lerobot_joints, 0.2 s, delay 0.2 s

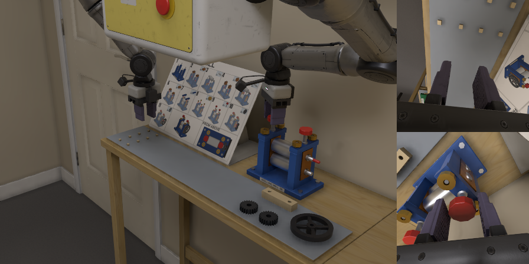R joints 59 4 -97 87 59 -80 -63, 406 83 184, 0 0 -100, 50 87 0, 42. L joints 49 81 -110 109 52 -38 -42, 238 478 118, 0 0 -100, 100 -1 0, 34. Torso joints 626. Base. Camera -568 -680 668, 61 68 -40, 75 -67 1
{"right_j1.pos": 59.3, "right_j2.pos": 4.5, "right_j3.pos": -96.9, "right_j4.pos": 86.7, "right_j5.pos": 59.5, "right_j6.pos": -80.1, "right_j7.pos": -63.1, "right_grip.pos": 45, "left_j1.pos": 48.7, "left_j2.pos": 81.4, "left_j3.pos": -110.0, "left_j4.pos": 109.2, "left_j5.pos": 52.2, "left_j6.pos": -37.8, "left_j7.pos": -42.5, "left_grip.pos": 36, "t1.pos": 625.8, "forward.pos": 0.0, "left.pos": 0.0, "turn_left.pos": 0.0}

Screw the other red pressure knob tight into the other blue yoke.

{"right_j1.pos": 59.7, "right_j2.pos": 4.5, "right_j3.pos": -97.4, "right_j4.pos": 86.8, "right_j5.pos": 59.8, "right_j6.pos": -79.7, "right_j7.pos": -68.4, "right_grip.pos": 29, "left_j1.pos": 48.7, "left_j2.pos": 81.4, "left_j3.pos": -110.0, "left_j4.pos": 109.3, "left_j5.pos": 52.1, "left_j6.pos": -37.8, "left_j7.pos": -42.5, "left_grip.pos": 36, "t1.pos": 625.8, "forward.pos": 0.0, "left.pos": 0.0, "turn_left.pos": 0.0}
